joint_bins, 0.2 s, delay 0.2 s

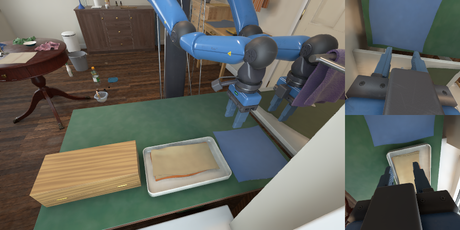R joints -18 53 51 0 -103 -70, 680 -25 204, 0 0 -100, 100 -5 0, 45. L joints -6 49 58 0 -107 -87, 688 150 204, 0 0 -100, -100 5 0, 45. Torso joints 675. Base. Camera 1004 -337 569, -71 21 -67, 25 97 3

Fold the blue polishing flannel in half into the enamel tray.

128 128 128 128 128 128 122 128 128 128 128 128 128 122 128 129 132 128
